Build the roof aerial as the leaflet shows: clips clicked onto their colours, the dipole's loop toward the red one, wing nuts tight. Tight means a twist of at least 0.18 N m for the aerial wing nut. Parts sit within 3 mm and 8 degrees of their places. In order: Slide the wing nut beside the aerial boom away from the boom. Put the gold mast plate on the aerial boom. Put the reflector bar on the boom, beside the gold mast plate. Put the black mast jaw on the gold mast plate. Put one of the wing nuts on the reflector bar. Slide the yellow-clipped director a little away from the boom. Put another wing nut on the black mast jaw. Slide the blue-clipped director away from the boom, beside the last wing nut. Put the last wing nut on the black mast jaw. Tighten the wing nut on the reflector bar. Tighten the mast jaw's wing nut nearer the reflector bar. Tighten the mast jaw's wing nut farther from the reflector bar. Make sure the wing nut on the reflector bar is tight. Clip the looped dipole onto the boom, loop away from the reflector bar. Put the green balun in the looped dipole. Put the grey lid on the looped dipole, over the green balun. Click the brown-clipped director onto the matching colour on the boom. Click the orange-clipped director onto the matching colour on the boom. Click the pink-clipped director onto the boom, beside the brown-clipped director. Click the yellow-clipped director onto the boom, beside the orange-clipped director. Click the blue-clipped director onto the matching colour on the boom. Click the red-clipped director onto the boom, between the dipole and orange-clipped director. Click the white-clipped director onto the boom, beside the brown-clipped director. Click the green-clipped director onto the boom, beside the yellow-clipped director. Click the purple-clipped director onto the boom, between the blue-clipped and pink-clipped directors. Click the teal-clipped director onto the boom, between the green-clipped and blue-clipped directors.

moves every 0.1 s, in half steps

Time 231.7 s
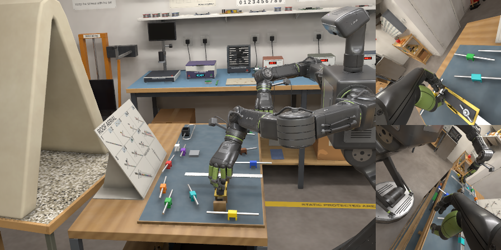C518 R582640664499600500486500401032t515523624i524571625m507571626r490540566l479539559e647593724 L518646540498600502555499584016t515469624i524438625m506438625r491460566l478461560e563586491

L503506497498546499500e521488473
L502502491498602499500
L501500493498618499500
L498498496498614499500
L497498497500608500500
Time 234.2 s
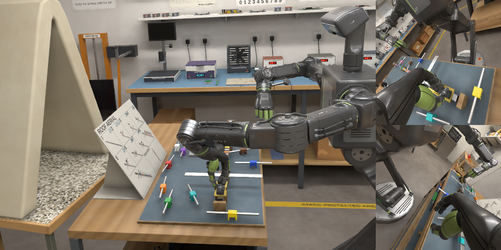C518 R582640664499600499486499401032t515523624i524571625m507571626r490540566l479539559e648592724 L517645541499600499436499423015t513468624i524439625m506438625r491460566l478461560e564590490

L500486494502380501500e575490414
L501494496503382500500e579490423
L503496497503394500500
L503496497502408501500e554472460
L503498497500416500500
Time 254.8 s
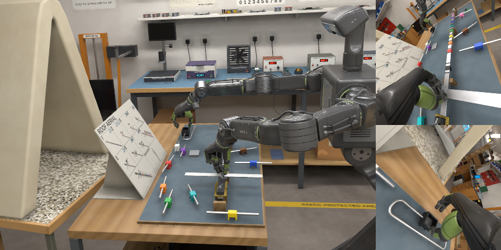C518 R487654720504595531401499515046t515517624i524578625m507578626r490540566l479539559e586603697 L522651574500600500546500411008t522465624i522439625m506446623r490460558l479460553e567587486

Ll500499498
hold
Lm500501500r500499499l500499499
L503498500500504500500t495493498i500506499m500499501
L503498500500510500500t495495499i500505499m500498501r500498499
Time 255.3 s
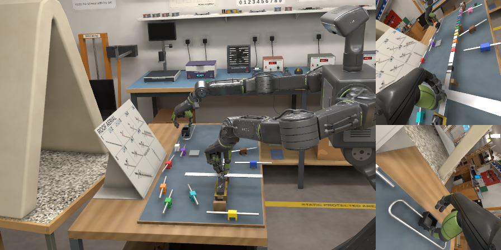C518 R488653720504595531401499515046t515517624i524578625m507578626r490540566l479539559e586603697 L522651574500600500550500413008t522465624i523438625m506445623r490459556l478458551e567586486

L503498500500516500500t495497499i501504499m500497501r499499500l500500501
L503498500500518500500t494498500r499500502l501501502
L503498500500520500500t494498500i501503499m500498501r500501503l501501503
L504500501500520500500t492498500m500498501r500501504l501501503
L506500500500518500500t492498499r500501503l500501503
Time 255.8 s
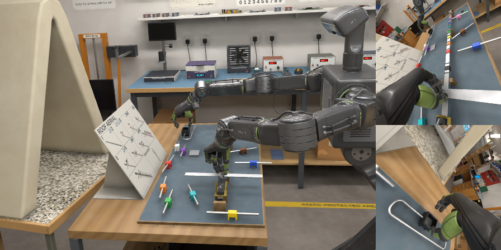C518 R487654721504595530401499515046t515517624i524578625m507578626r490540566l479539559e586603697 L522651575500600500536500407012t524467625i523438626m506441625r490459559l479459554e566588487

L506500500500514500500t491499499i501502499r500501503l500501503
hold
L503498500500496500500r500500502
Ll501500501
Li501502500
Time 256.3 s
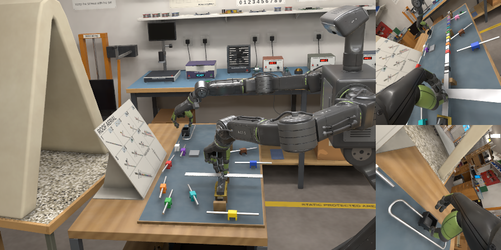C518 R488653721504595530401499515046t515517624i524578625m507578626r490540566l479539559e586603697 L522651575500600500534500406013t525467624i523438625m506441625r490459563l479461557e566588487

hold
hold
R511506499500498500500 L504496498500486500500t492499500m500499500r500500501l500500501
R519516503500496500500 L504496498500470500500t492501500i501500500m500498500r500500502
R516522503 L503496500500464500500t491503500i501498500m500496500l500500502
R507522501 L500496500502466501500t492504500m500496500r500500502
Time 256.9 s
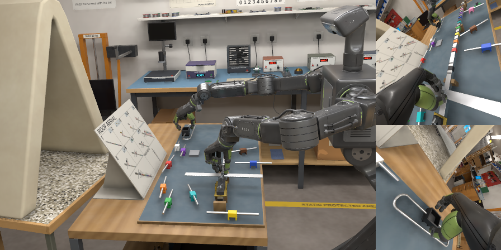C518 R490658721503595531401499513046t515517624i524578625m507578626r490540566l479539559e588605699 L522650575500600500553500415017t520469624i523437626m506438625r490459565l479461559e567587486

R503514497 L500496500502480501500t492503500i501498500
R503504497 L500496497t494502500i500498500
L500494497500504500500t495501500
L500488497500510500500t495500500
L501480498500518500500i500501499
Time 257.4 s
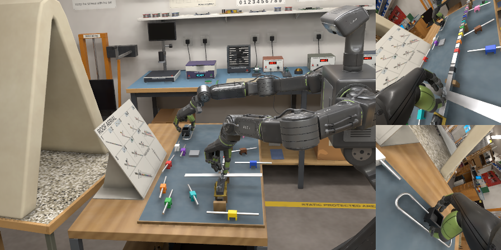C518 R490659721503595530401499513046t515517624i524578625m507578626r490540566l479539559e588606698 L522649575500600500556500417023t515473625i524434626m506436625r490459566l479461559e567586486

L501476498500526500500t496498499
L503476500500528500500i500501500
L503476500500526500500t502499500e497494503
L503480500500520500500t503500500e496494505
L503488500500514500500e497498503
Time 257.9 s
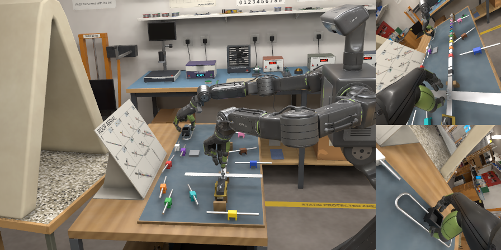C518 R490659721503595530401499513046t515516624i524578625m507578626r490540566l479539559e588606698 L522643575500600500535500406020t514471624i524436625m506436625r490459566l479461559e567585486

L503496500
L501496498t501500500
hold
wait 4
R503496500 L504498498
hold
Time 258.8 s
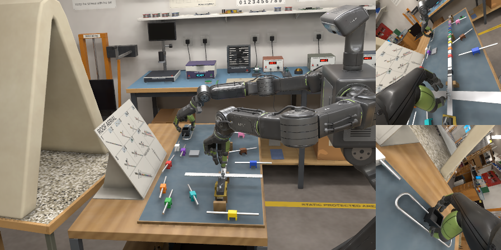C518 R490659721503595531401499513046t515516624i524578625m507578626r490540566l479539559e588606699 L522643574500600500533500406020t515471624i524436625m506436625r490459566l479461559e567585486

hold
hold
Rt500505501i500495500m500494500 Lt500506500i500494500m500494500
hold
Rt500505500i500495500m500494500
Rt500505500i500495500m500494500
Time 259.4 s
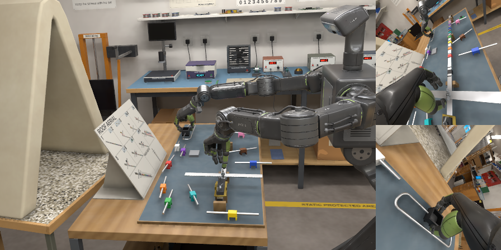C518 R490659721503595531401499513035t515522625i524572625m507572626r490540566l479539559e588606699 L522643574500600500533500406032t515477624i524430625m506430625r490459566l479461559e567585486

Rt500505500i500495500m500494500
Rt500500499i500495500m500500499
Rt501510498i499496499m499495498
Rt502528491i498488496m499487494r500501498l500500498
Rt505543482i497481493m499479491r500500497
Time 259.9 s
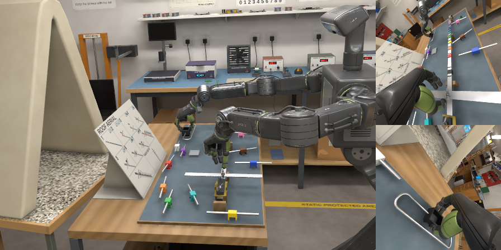C518 R490659721503595531401499513031t515523624i524569625m506569625r490540565l479539559e588606699 L522643574500600500533500406032t515477624i524430625m506430625r490459566l479461559e567585486

Rt505545479i497478492m499478490l501500497
R504488498t505545479i497477492m499477490r500500497 L494500498500496500500
R504470498t505544479i498477492r500500497l501501498 L480500498500490500500
R504446490500498500500r500500497l500500498 L463502500500478500500
R508422473500494500500r500500497l500500498 L443506498500464500500
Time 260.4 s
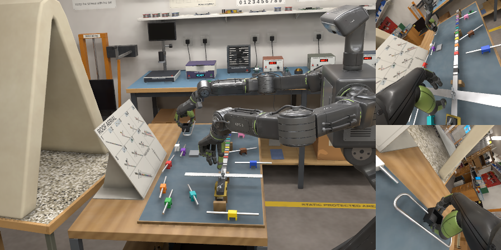C518 R490651720503595531401499512029t515525624i524569625m508569625r490540560l479540555e589604700 L516644574500600500544500410032t515477624i524430625m506430625r490459566l479461559e566585488

R519426442500484500500 L425508498502452501500
R531452407500470500500r500501497l500501498 L412510497500444503500e474492539
R538478384500460500500 L406510498499440502500e468490552
R542494377498456499500e525502520 L403510498500438503500e466494560
R542498374498454499500r499501499l500501498e516502512 L401512498500436503500e466498569
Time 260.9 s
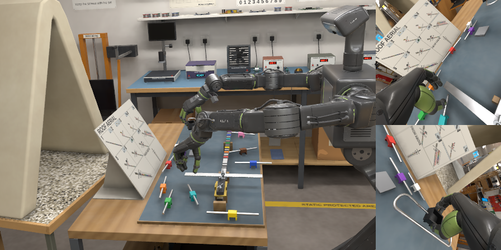C518 R499642693493595531402499480029t515525624i525569625m508569625r491541557l479541552e597602708 L491647574500600501584500446032t515477624i524430625m506430625r490459566l479461559e559583499

R540498373498454499500e510504506 L403516498502436501500
R540500373498454499500 L411518499500440503500
R540498373498452499500r500501499 L422520498500448503500
R541500371498452499500 L443522498499462502500
R542498374498454499500 L470524498499480502500
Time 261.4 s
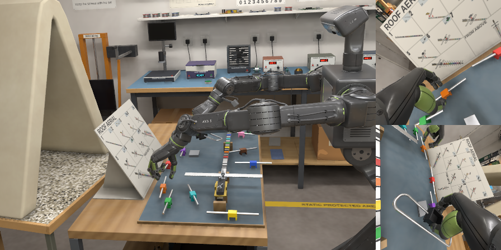C518 R509643659481595525420499440029t515525624i525569625m508569625r490542556l478541551e598603708 L470653574500600501599500489032t515477624i524430625m506430625r490459566l479461559e551587518

R542498374498454499500 L491518498500492503500
R542498374500454500500e467504471 L500508497
R539498374500454500500e464500468
R539496377498454499500
R539498377498454499500
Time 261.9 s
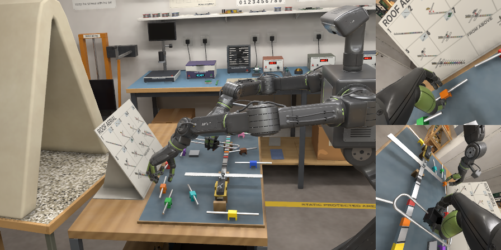C518 R519643624473595515452500412029t515525624i525569625m508569625r490542556l478541551e589605700 L469655574499600502600501490032t515477624i524430625m506430625r490459566l479461559e550589520

R539498377499454502500
R538500384499456502500
R534502394498462499500
R526506419498474499500t507544478r500501500
R518512452500486500500
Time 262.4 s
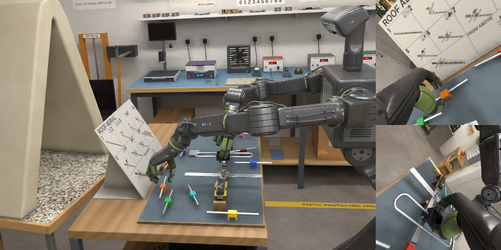C518 R527644597469595505484500401029t516525624i525569625m508569625r490543556l478541551e578607685 L469655573499600502600501490032t515477624i524430625m506430625r490459566l479461559e550589520

R510512480500492500500
hold
R502498501
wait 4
R502498501 L502496501
hold
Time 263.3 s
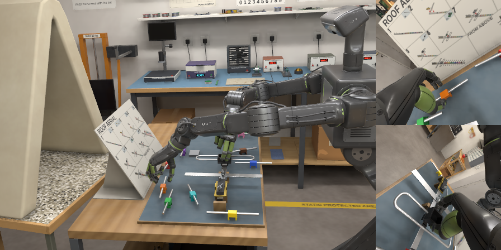C518 R527646595469595504486500401029t516525624i525569625m508569625r490543556l478541551e578608684 L469655573499600502600501490032t515477624i524430625m506430625r490459566l479461559e550589520

L504496501
hold
hold
hold
R503498503502502501500
R503500503503502503500
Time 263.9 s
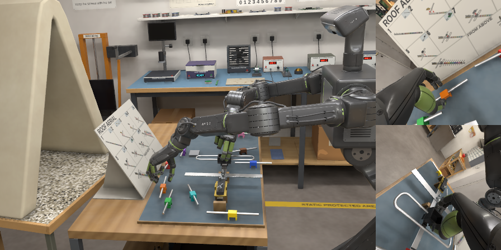C518 R527646595469595505485500401029t516525624i525569625m508569625r490543556l478541551e578608684 L469655574499600502600501490032t515477624i524430625m506430625r490459566l479461559e551588520

R503504500
R503506500
R503508500
R502508501
R503510500
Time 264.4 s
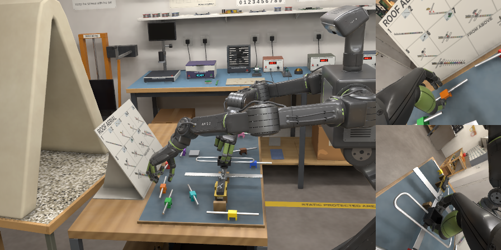C518 R527648595468595506485501401029t516525624i525569625m508569625r490543556l478541551e578609683 L469655574499600502600501490032t515477624i524430625m506430625r490459566l479461559e551588520

R503510500
R503508500
R504508501e500498500
R504508501
R503514503
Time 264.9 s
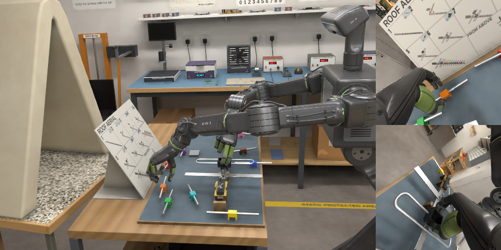C518 R527650595468595505485500401029t516525624i524569625m508569625r490543556l478541551e578610684 L470655574499600502600501490032t515477624i524430625m506430625r490459566l479461559e550588520

R503518503
R503522503
R503526503
R503530503t505544479
R503532503
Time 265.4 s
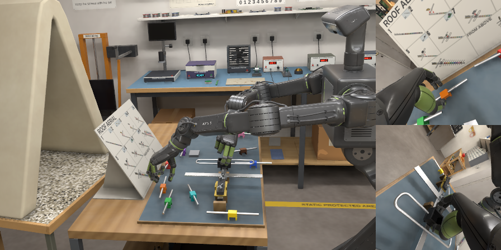C518 R527650595467594505485500401029t515524624i524569625m508569625r490543556l478541551e578610684 L470655574499600501600501490032t515477624i524430625m506430625r490459566l479461559e550589520

R503536503
R503540503
R500498500501500498500
R502498501
hold
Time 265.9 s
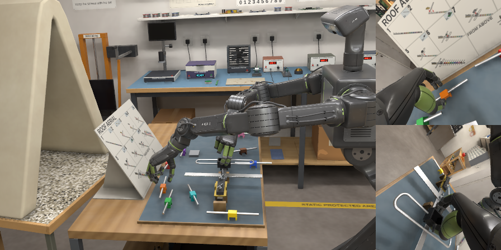C518 R527650595468595505485500401029t515524624i524568625m508568625r490543556l478541551e578610683 L469655574499600502600501490032t515477624i524430625m506430625r490459566l479461559e550589520

hold
hold
hold
R503500503503498497500
hold
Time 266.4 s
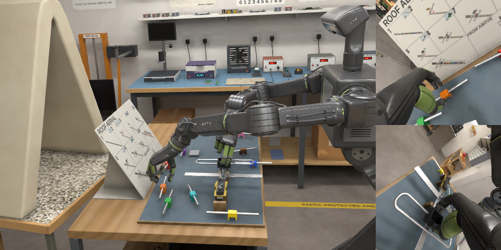C518 R527650595468595505485500401029t515524624i524569625m508569625r490543556l478541551e578610683 L469655574499600502600501490032t515477624i524430625m506430625r490459566l479461559e550588520

hold
R505500504
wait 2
R503498503t503535487i497483495m498483493
Rt501513497i499494499m499494498
Rt500499500i500501500m500501500
R503494503t500497500i501503500m501503500
R503482503t500495500i501505500m501504500
R503470503t500491500i500508500m500508500r500498503l500500503
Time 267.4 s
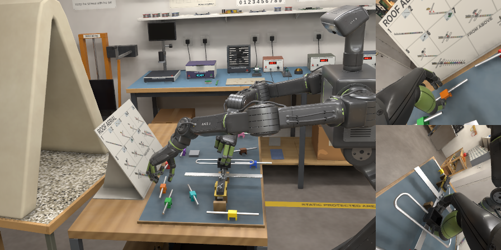C518 R527649595469595506485501401037t515521624i525573625m508572625r490543556l478541551e578609683 L469655573499600502600501490032t515477624i524430625m506430625r490459566l479461559e551588520

R503464500t500495500i499507500m499507500r500497504l500499503
R503468500t500498500i499502500m499502500r500498506l501498506
R503480500t500501500i500498500m499499500l500499503
hold
Ri500499500r500500502l500500502
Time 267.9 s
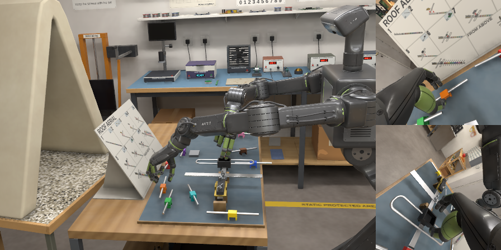C518 R527643595469595506485501401045t515516624i524576625m507577625r490540563l478540556e577606683 L469655574499600502600501490032t515477624i524430625m506430625r490459566l479461559e551588520

Rt500501500r500500502
hold
Rt500497501i499504501m499495498
Rt500488502i497514502m499480487l501499501
Rt500478501i495523500m499472471r500500501
Rt500476498i494523497m500474458
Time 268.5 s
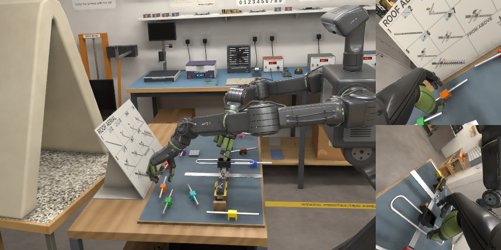C518 R527643595469595506485501401058t515500626i520595627m505552603r490540565l479539559e577606683 L469655574499600502600501490032t515477624i524430625m506430625r490459566l479461559e551588520

Rt500483497i494515497m501487465r500500501l500500501
Rm501495483r500500501
Rm500499493
Rm500500496
hold
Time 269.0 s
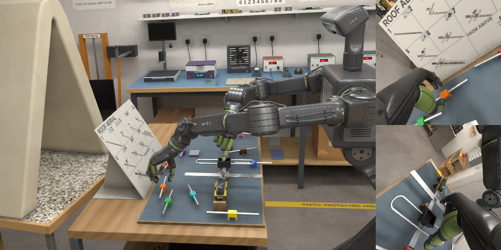C518 R527643595469595506485501401071t515488623i515606624m506543575r490540566l479539560e577606683 L469655574499600502600501490032t515477624i524430625m506430625r490459566l479461559e551588520

R503498503t500505501i500490502
R507498517500504500500t500511502i500483502
R512500532498508499500t500514501i500484501
R521500558498514496500t500512500i500489500
R528502580498522493500t500510500i500489500
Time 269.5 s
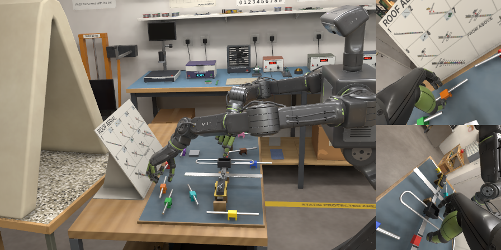C518 R530643605471595507477501403046t515504625i515586626m506544574r490540566l479539560e581607689 L469655573499600502600501490032t515477624i524430625m506430625r490459566l479461559e551588520

R533504598498530493500t500511500i500488500
R537504610497534492500t500512500i500489500e573490580
R538504614497534492500t500510500i500488500e581488577
R537504612497534492500t500509500i500495500
R537504612497534492500t500509500i500494500
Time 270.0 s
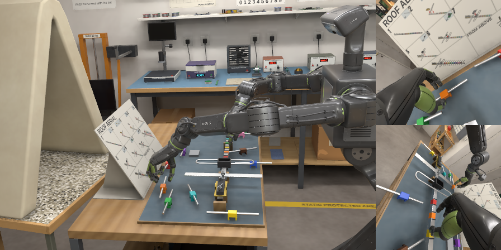C518 R540645635481598511448500415023t515519625i515571626m506543574r490540566l479539560e602605710 L470655574499600501600501490032t515477624i524430625m506430625r490459566l479461559e551588520

R537504612495534490500t500502499i500494499
R537502612495534493500t501516496i502479494m500500498r500500498l500501498
R537504612495534493500t500505499i500495499m500500501r499500500l501500500
R535504611495534493500t501520495i502485495m500500498r500500498l500500498
R535504611492536493500t499496502i498511503m500500501r500500501l500500501
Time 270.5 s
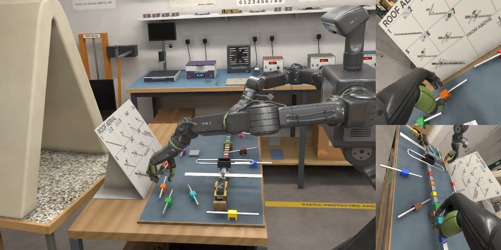C518 R550647666491599510423500436000t516535622i517554622m506543573r490540565l479539558e630599723 L470655574499600501600501490032t515477624i524430625m506430625r490459566l479461559e550588520

R537504612492536493500m500500501l500500501
R537504612494534495500
R537504612493534496500t500496501i500505501
R537506612493534496500
R537510612493534496500
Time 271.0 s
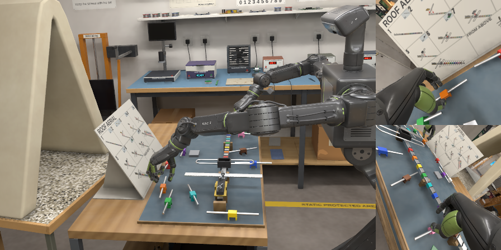C518 R560649698497600504407499464014t515526625i515567626m506543574r490540566l479539560e654589724 L470655574499600501600501490032t515477624i524430625m506430625r490459566l479461559e550589520

R537514610493534496500
R533520596494528498500
R528526578496522499500e522494496
R517530544498514499500
R507528514500506500500
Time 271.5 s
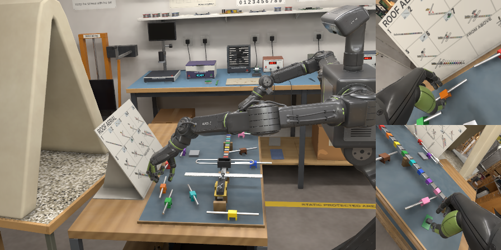C518 R567656718500600499401500484014t515526625i515567626m506543574r490540566l479539560e663585722 L470655574499600501600501490032t515477624i524430625m506430625r490459566l479461559e550589520

R501518498
hold
hold
R503496497
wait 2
R501496496
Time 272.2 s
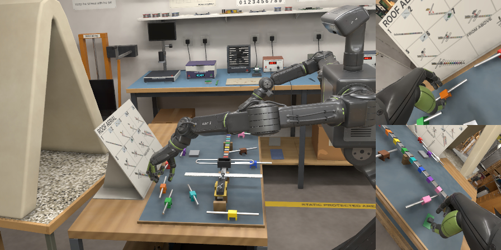C518 R567657718500600499401500485014t515526625i515567626m506543574r490540566l479539560e662585722 L470655574499600501600501490032t515477624i524430625m506430625r490459566l479461559e550589520

hold
hold
hold
R505508497
R510518495500498500500
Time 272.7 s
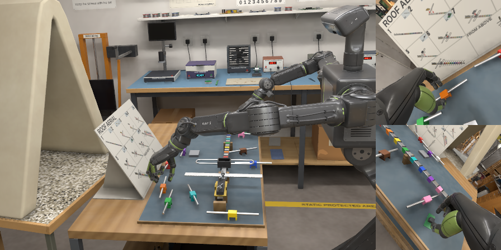C518 R567659718500600499401500484014t515526625i515567626m506543574r490540566l479539560e662585722 L470655574499600501600501490032t515477624i524430625m506430625r490459566l479461559e550589520

R508522497
R503518497
R501510498
R501502498
hold
hold
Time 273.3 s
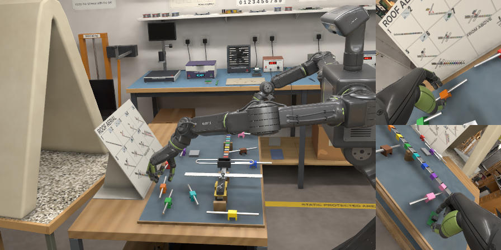C518 R568663718500600499401500484014t515526625i515567626m506543574r490540566l479539560e661586723 L470655574499600501600501490032t515477624i524430625m506430625r490459566l479461559e550589520

Rt500507500i500495500
hold
Rt500507500i500494500
Rt500506500i500494500
Rt500505500i500494500
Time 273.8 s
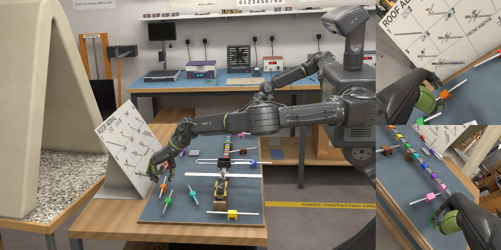C518 R568663718500600499401500484003t515534625i516561626m506543574r490540566l479539560e661586723 L470655574499600501600501490032t515477624i524430625m506430625r490459566l479461559e550589520

Rt500505500i500494500
Rt501503499i501496499
Rt501507497i501493497m500500498r500500499l500500499
Rt501511496i502489496m500500497r500500497l501500497
Rt501513496i502488496m500500497
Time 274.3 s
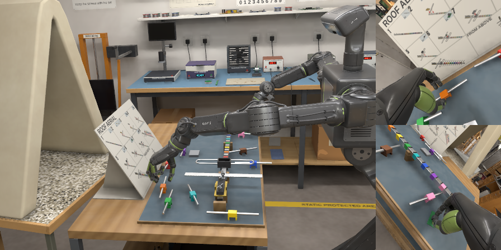C518 R568663718500600499401500484000t515536624i516558626m506544572r490540564l479539558e661586723 L470655574499600501600501490032t515477624i524430625m506430625r490459566l479461559e550589520

R503490497m500500497r500500497l501501497
R503474497m500500497r500500497l501500497
R500450494m500500497l500500498
R496426489m500500497r500500497l500500498
R489416467502504501500
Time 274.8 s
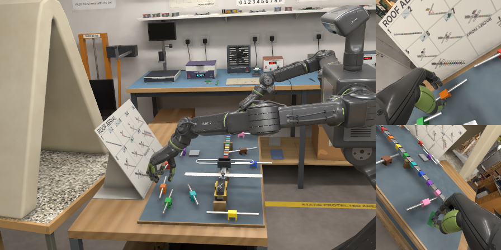C518 R567650716499600500401499484000t515536624i516558626m506544568r490540560l479540554e664584722 L470655574499600501600501490032t515477624i524430625m506430625r490459566l479461559e550589520

R479420433504506501500m500500497r500501497l500501498
R468436406506508500500
R465458392506508500500m500500497r500501498l500501498
R464476386506508500500
R464486383504508501500
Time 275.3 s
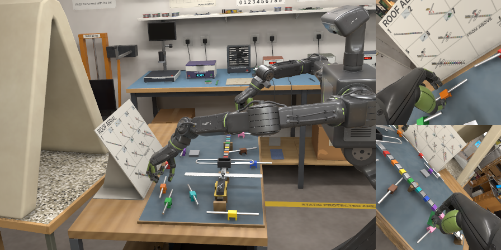C518 R558638689500600505400500491000t515536624i516558626m506544564r490541557l478541552e653589724 L469655574499600501600501490032t515477624i524430625m506430625r490459566l479461559e550589520

R464492383504508501500m500501498r499501499l500501499e387546502
R464494383506508500500e372546491
R463496382507508501500e357542475
R463498382506508500500
R463498382506508500500
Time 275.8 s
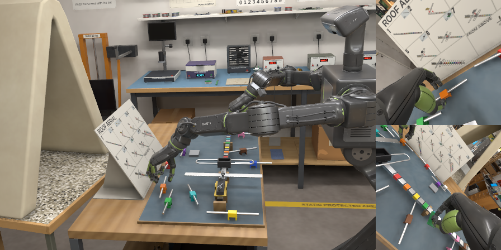C518 R548638658500600510400500499000t515536624i516558626m506545563r490542556l478542551e618601719 L469655574499600501600501490032t515477624i524430625m506430625r490459566l479461559e550589520

R464498383504508501500
R465498382504508501500
R465498382506508500500
R465498382507508501500e392502389
R464498383507508501500e408492384
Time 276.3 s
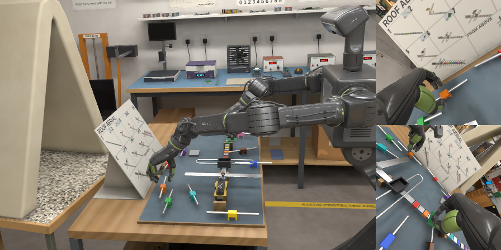C518 R538638630501599514400500506000t515536624i516558626m506545563r490542556l478542551e584606694 L469655574499600501600501490032t515477624i524430625m506430625r490459566l479461559e550588520

R464498383506508500500e420466387
R467502383506506500500e432442384
R468504392504506501500e447440387
R471506405503506500500e465464397
R479510431502504501500
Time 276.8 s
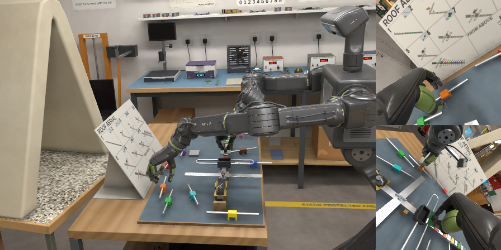C518 R528639598503598520401500514000t515536624i516558626m506545563r490542556l478542551e567594663 L469655573499600502600501490032t515477624i524430625m506430625r490459566l479461559e551589520

R489516461
R498516487
R501506498
hold
hold
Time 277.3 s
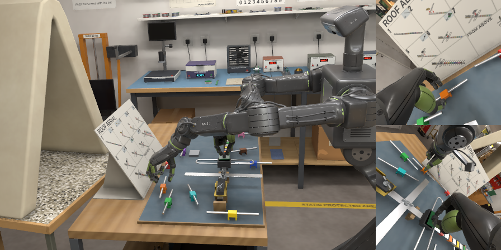C518 R527642594502598520401499514000t515536624i516558626m506545563r490542556l478542551e566596657 L469655574499600502600501490032t515477624i524430625m506430625r490459566l479461559e550589520

hold
R503498503500502500500
R503498503
R503500503503506503500
R502502504505510504500
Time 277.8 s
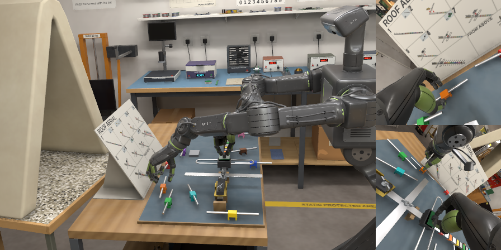C518 R527642594502598520401499516000t515536624i516558626m506545563r490542556l478542551e566596656 L469655573499600502600501490032t515477624i524430625m506430625r490459566l479461559e551589520

R502506504t503511496r500501499
R503508503
R502506501
R502504501
R501500498
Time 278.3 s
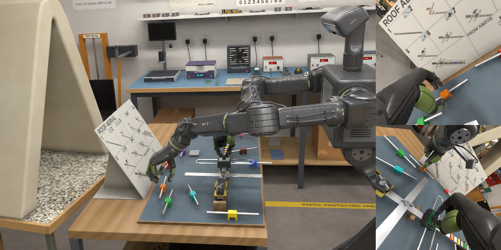C518 R527644594502598522402497519000t516536624i516558626m506545563r490543556l478542551e566597655 L469655573499600502600501490032t515477624i524430625m506430625r490459566l479461559e551589520

R503498497
R503498500493500502500
R505500504486500504500
R503502508482500503500
R502504510480500501500
